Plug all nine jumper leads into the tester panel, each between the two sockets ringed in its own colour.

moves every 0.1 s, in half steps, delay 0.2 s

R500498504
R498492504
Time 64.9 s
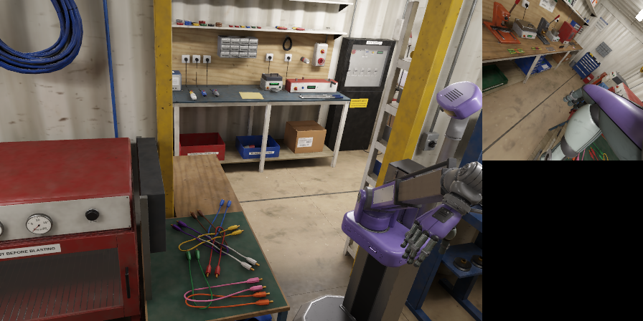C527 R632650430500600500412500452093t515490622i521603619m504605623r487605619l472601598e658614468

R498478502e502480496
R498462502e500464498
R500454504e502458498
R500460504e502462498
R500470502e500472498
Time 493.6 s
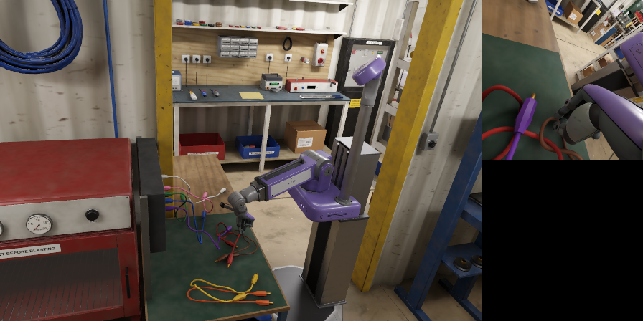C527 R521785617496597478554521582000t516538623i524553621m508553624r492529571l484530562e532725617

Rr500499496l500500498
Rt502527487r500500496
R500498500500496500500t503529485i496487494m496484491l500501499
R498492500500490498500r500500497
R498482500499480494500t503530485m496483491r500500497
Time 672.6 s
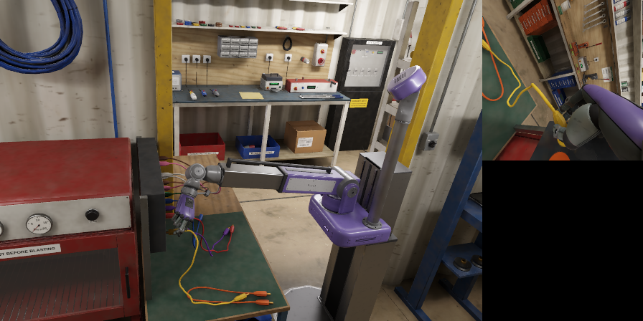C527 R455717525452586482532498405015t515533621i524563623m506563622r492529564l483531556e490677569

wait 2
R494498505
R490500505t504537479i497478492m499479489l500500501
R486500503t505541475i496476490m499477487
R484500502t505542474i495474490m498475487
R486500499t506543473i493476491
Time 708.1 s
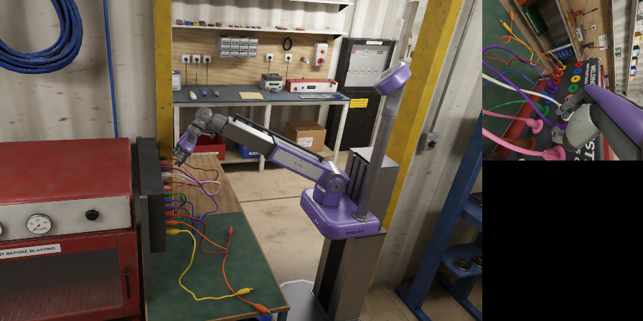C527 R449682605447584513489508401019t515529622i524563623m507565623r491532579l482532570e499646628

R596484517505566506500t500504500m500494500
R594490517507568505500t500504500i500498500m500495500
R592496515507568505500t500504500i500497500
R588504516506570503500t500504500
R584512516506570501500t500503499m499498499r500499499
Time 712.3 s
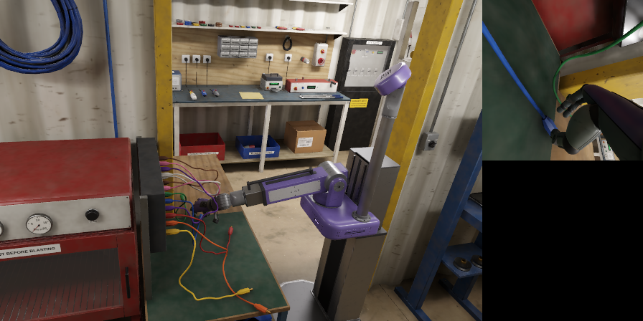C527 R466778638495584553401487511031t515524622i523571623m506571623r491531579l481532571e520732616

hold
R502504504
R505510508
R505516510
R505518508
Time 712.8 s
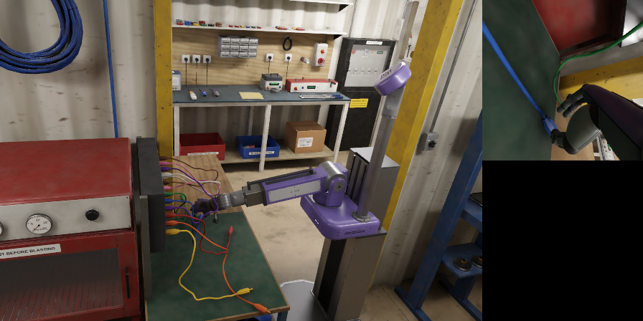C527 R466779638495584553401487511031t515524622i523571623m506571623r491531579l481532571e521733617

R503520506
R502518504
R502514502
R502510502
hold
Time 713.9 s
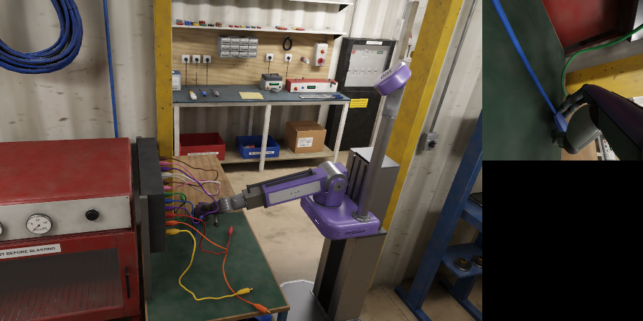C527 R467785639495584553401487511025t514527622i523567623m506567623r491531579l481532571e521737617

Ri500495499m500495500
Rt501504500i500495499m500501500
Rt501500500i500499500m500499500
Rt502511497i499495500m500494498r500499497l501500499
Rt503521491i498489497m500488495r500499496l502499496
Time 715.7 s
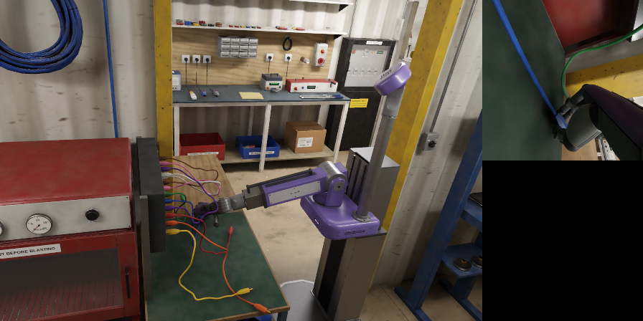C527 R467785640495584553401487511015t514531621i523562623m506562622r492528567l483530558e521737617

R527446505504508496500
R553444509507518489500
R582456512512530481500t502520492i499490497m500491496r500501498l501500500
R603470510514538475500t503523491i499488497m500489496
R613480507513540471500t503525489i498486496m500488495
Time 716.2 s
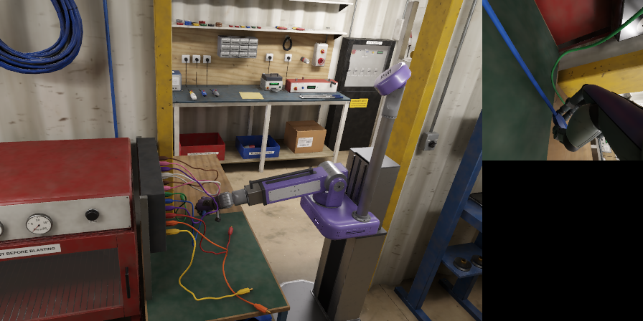C527 R475774641505583556402492520016t514531621i523562623m506562622r492528565l483531557e525727615

R614480499513540467500t503527488m499487494r500500498
R613472487510538463500t503526488
R606456472506532461500
R594438455503522464500
R576422438501510470500
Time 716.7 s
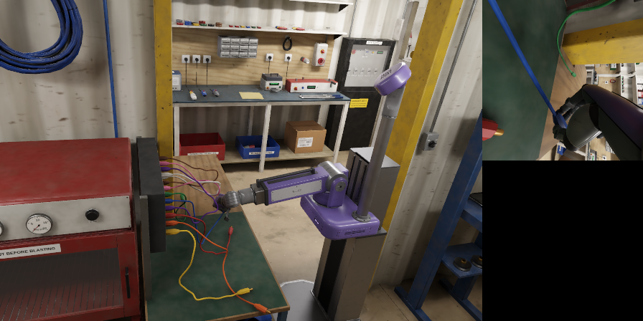C527 R504768640544570556415513550015t514532621i523562623m505562622r492529564l483531556e531721607

R561412428500496476500
R549404421498486480500
R538402416498478484500
R528400413497470488500
R520400412497462492500
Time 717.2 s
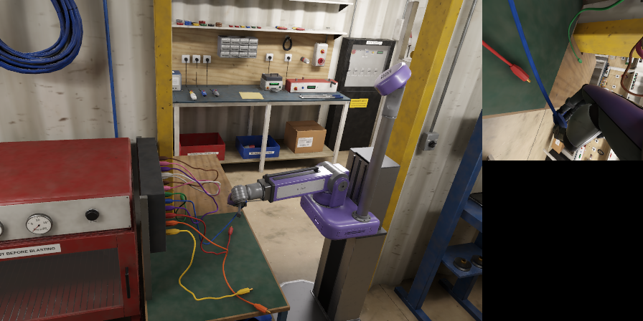C527 R521746623557559557419530550015t514532621i523562623m505562622r492529564l483531556e540704593

R510402413496456496500
R502406413496452498500
R492412414494448499500
R484418417494444501500
R474422420492440503500
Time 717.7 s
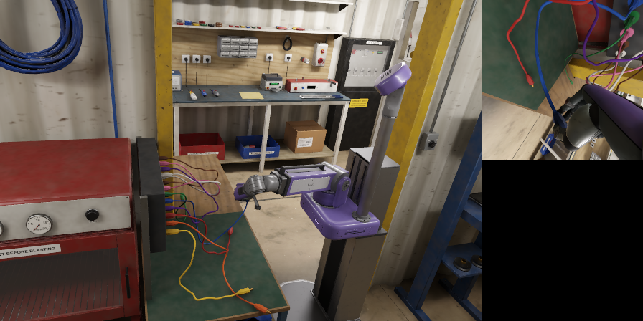C527 R524722601535559572408534517015t514532621i523563623m505562622r492529564l483531556e551684577

R466428423490438503500
R457434426488436501500t502525489i498484495
R449442429486436501500
R441448433486436499500
R436452436488436499500
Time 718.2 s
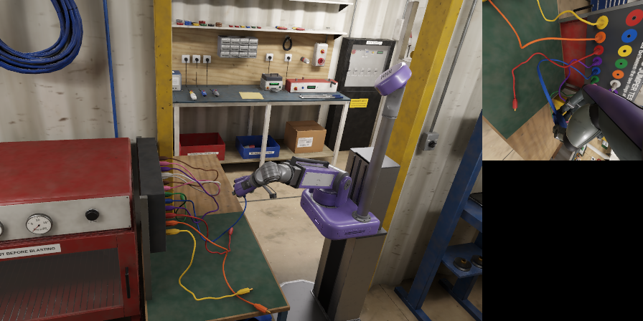C527 R514704581495565575412533465015t514532621i523562623m505562622r492529564l483531556e556668571

R428456439488436497500
R422462441486436497500
R416466444485436495500
R412468444487436495500
R408470445489438493500
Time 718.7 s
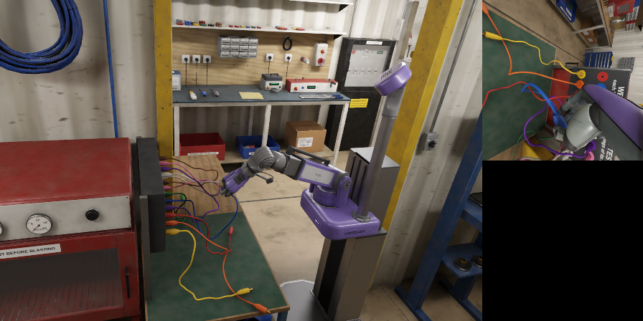C527 R496694564460573555445529422015t514532621i523562623m505562622r492529564l483531556e544657574

R408474446489438493500
R404478447491438493500
R401484449491440491500
R405492453493446491500
R416502460495454492500
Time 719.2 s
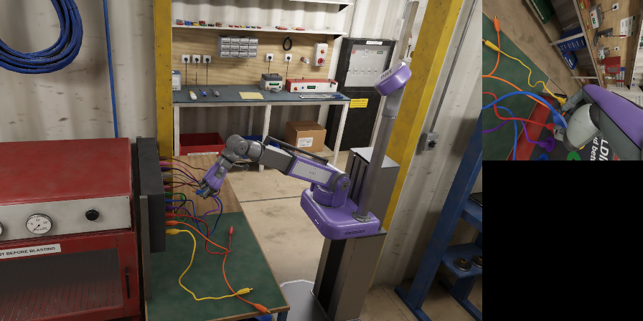C527 R473688548444580523495525403015t514532621i523562623m505562622r492529564l483531556e515649575

R435512470495466494500
R458518484498480498500
R479514494498490500500
hold
hold
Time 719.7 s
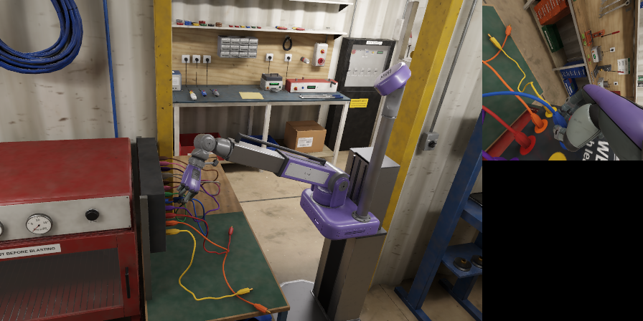C527 R456691539445583504526522406015t514532621i523562623m505562622r492529564l483531556e494651573

hold
hold
hold
R502496504
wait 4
R496496502500502498500
R492496501
R488496501
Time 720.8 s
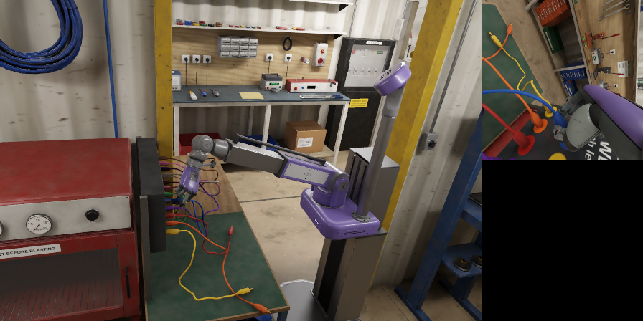C527 R455691539445583503526521406015t514532621i523562623m505562622r492529564l483531556e494651573

R490498501
R490498501
R492496501
R492496501
R492496501
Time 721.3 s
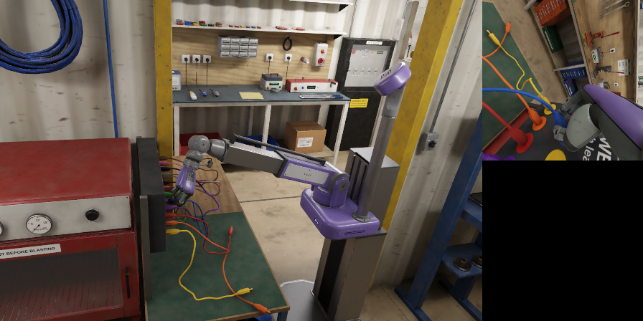C527 R452691538445584503526521406015t514532621i523562623m505562622r492529564l483531556e491651572

hold
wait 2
R498496502
R496496502t505536480i497478492m500480490
R494498503t506540476i496475490m500477488
R490498503t506542474i495473489m499475487
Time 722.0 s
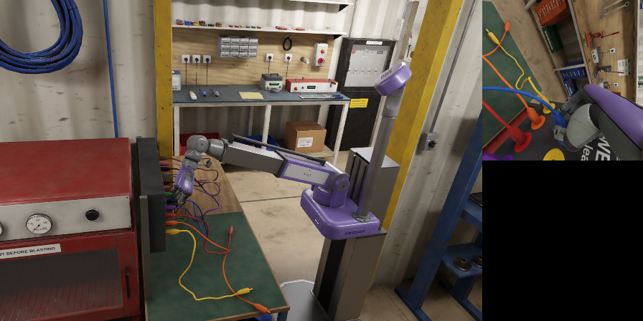C527 R451691538445584503526521406015t514532621i523562623m505563622r492529564l483531556e489650572

R490498501500500500500
R488498501i493475490
R488500501t508543474
R486500501
R482500500
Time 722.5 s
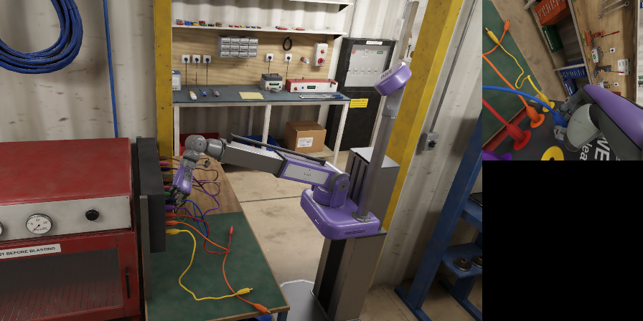C527 R450691538446584503526521406013t513533621i525560622m506562623r492529564l483531556e487650571

R480502500
R478502500i493473489
R482502502
Rt508543472i494475490m499474486
hold
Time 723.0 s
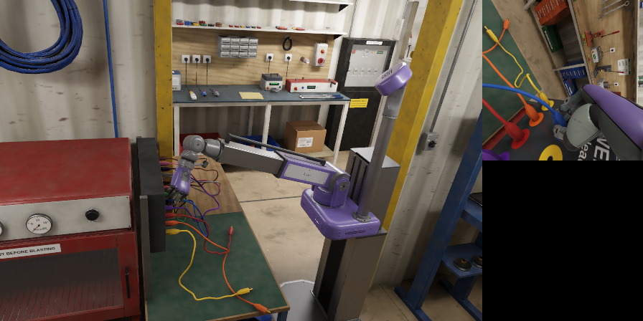C527 R448691537446584503527521406014t514533621i526561623m506562623r492529564l483531556e485650571

hold
hold
R490500505
R496500504
R503498506
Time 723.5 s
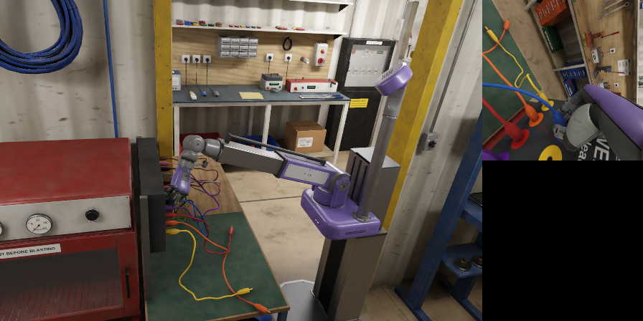C527 R448691537446584503527521406014t514533621i523563623m506563623r492529564l483531556e486650571

R507498505t506534481i498479493m499480490
Rt502513495i500493498m500493497r500500499
R502496504t501500500i500501500m502500500r499500500l500500499
Rt502499500m504501500r499500500l499500500
Ri499501500m501501500r500500499l500500501
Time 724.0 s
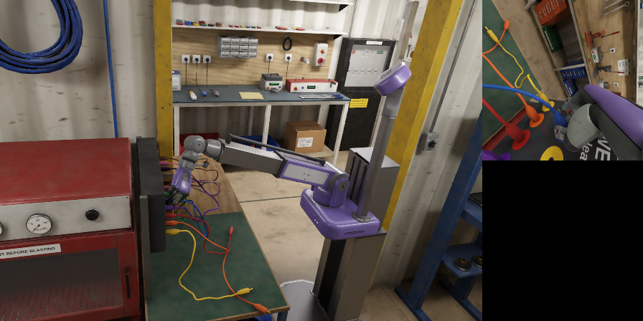C527 R449692537445584503527521406016t513532621i523563623m504564623r492529564l483531556e487650571

Rt501500500m501500500r501500500l500500501
Rt501498500i500502500m501502500l501500500
Rt501493500i500507500m501506500r500500503l500500502
Rt502491500i501509500m501509499r499499505l500501506
Rt501494501i501505500m501505500r499502509l500501510
Rt501498501i501500500m501501500r499502507l500501507
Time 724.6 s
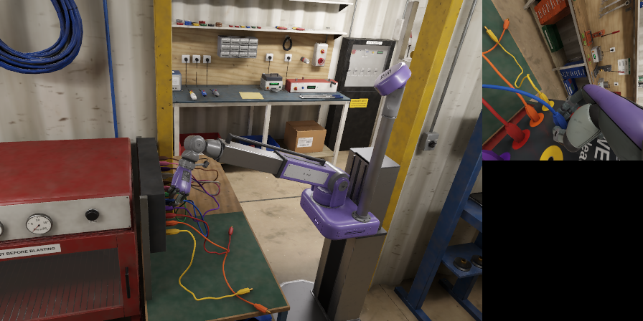C527 R449692537445584504526521406026t514527621i522569623m505569623r493528566l483531557e487650571

R506492503m500498500r500501504
R513482507t500501500r500501503l500500502
R526466520498504500500t500505500i500497500m500497500r500501504l500501506
R542452538496512500500t500506500i500494500m500495500
R554446565494518501500m500495500
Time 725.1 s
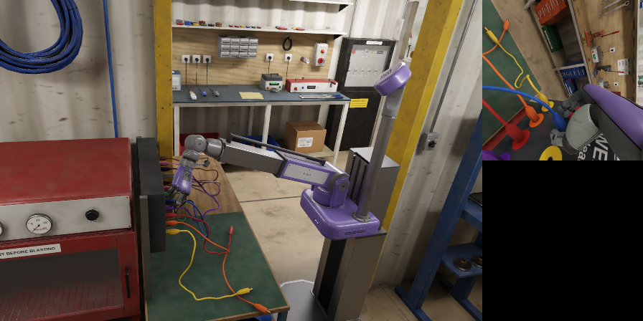C527 R450689538445584504526521406032t515524622i523571623m506571623r492530575l483531566e490648572

R563444590492524503500t500505500i500494500m500495500
R563450609492530503500t500505500i500494499m500495500
R561458617492532503500i500494499m500495500
R558468621492532501500t500505500m500495500l500500501
R554476627492532503500t500505500m500495500
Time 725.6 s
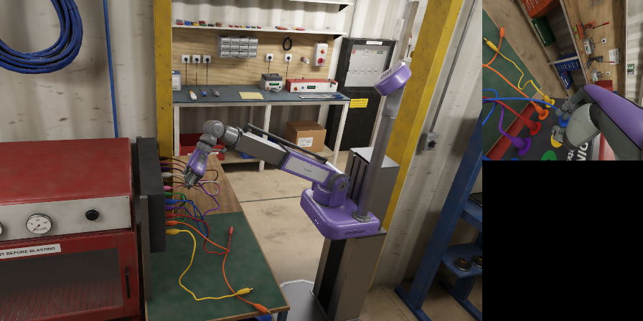C527 R464677558445583509507515401016t515532622i523562623m506564623r492531579l482532570e509640591

R547486630494530503500m500495500
R541498633494528503500t500504500
R535508633494528501500
R531518634496528500500
R525528634496526500500
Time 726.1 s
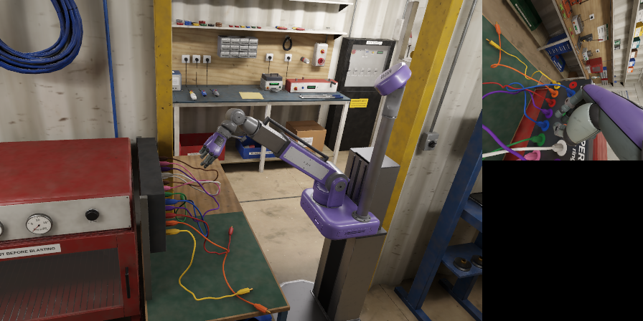C527 R477673590447583517481508402005t515538622i523559622m506557623r492531579l482532570e527642616

R519538635496526502500
R513544633498524500500t500503499i500503501m500499500
R509550632498524500500t501511496i499499500m500495498r500500497l500500498
R504556630498522500500t499500500i500501500m500501500r500500499l500501500
R500562625498522502500t499497501i500496499m500501500
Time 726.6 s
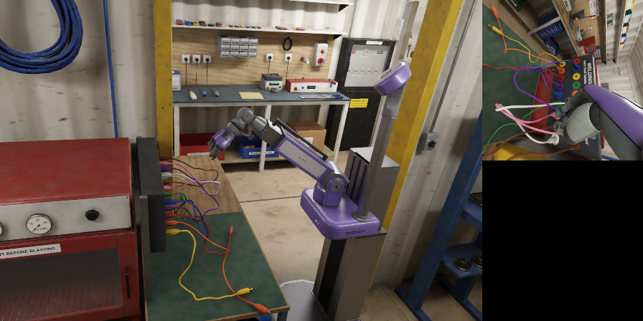C527 R482682623450583525460503408003t516540622i523560622m506556623r492531579l482532570e537652640

R496566623498522502500l500500502
R493572619496522500500
R489578616496522500500
R484582610498522500500
R480588608498524502500
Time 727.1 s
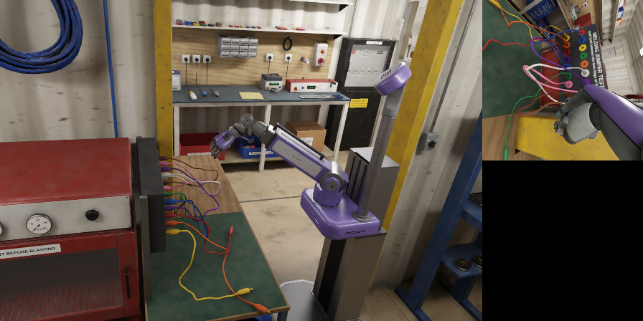C527 R482698654455584530444499417002t515539622i523557622m506556623r492531578l482532571e539667660

R473590599498524502500
R467600592496526502500
R459606578496526502500
R450612563496526504500
R440616546498528504500
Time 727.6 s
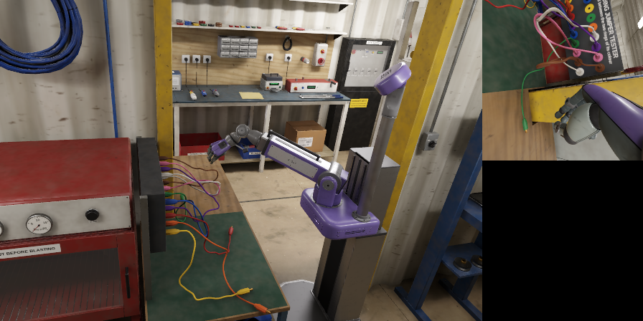C527 R475722679460585536428495431002t515539622i523557621m506556623r492531578l482532571e535687675

R434616524498528504500
R428616507496528504500
R423616491496528504500
R418614484496526504500
R419604478498522504500
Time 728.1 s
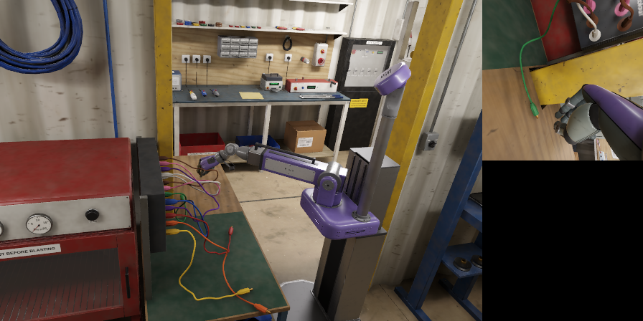C527 R460751688467585542414491450002t515539622i523557621m506556623r492531578l482532571e521711674

R426588481498518504500
R440566486498512504500t500495500i500505501m500505500
R457544494t500491500i500508501m500509500
R476522498500502502500t500488500i500511501m500512500
Rt500489500i500510501m500511500
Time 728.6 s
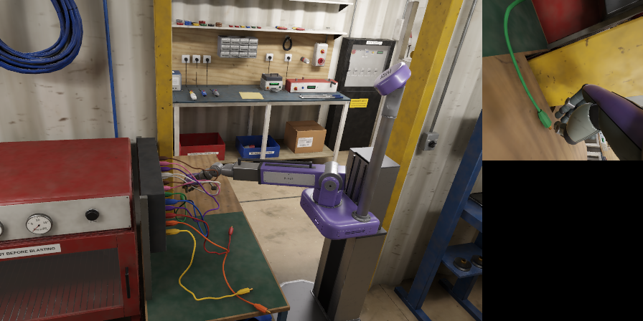C527 R442773684472585545407487465006t515537622i523559622m506558623r492531578l482532571e505728668

R498502500
hold
hold
hold
hold
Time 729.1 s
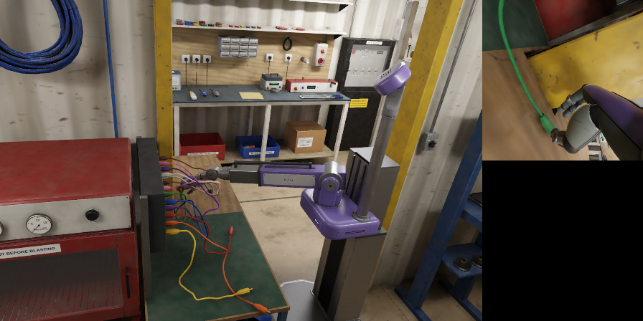C527 R440775684471585545407487466031t515525622i523570623m506571623r492531578l482532571e503730668

R500498498
hold
R500500498
hold
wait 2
R498506504
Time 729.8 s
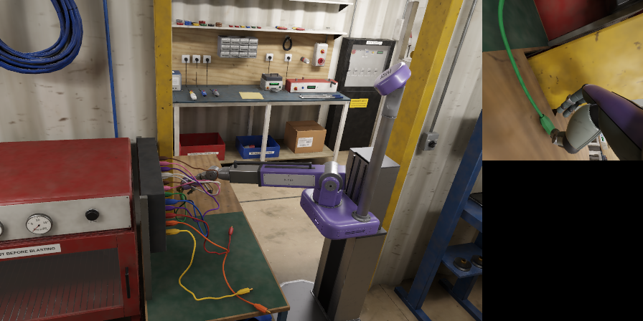C527 R440775683471585545407487466031t515525622i523570623m506571623r492531578l482532571e503730668

R495516507
R491524509
R491528509
R495530507
R498528504
R500522500
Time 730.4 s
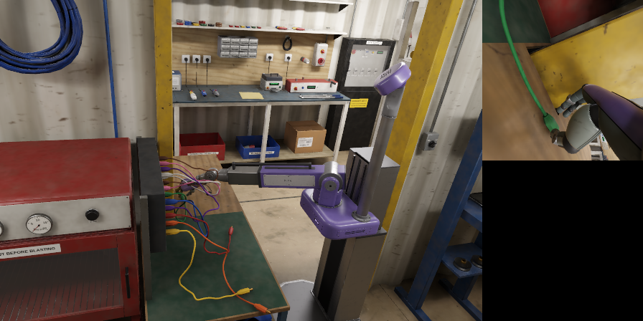C527 R438781685472585545407487466031t515525622i523570623m506571623r492531578l482532571e501735669

R500516500
R500508500
R502502500
Rt501502500i500496500m500499500
Rt501505500i500493500m500495500
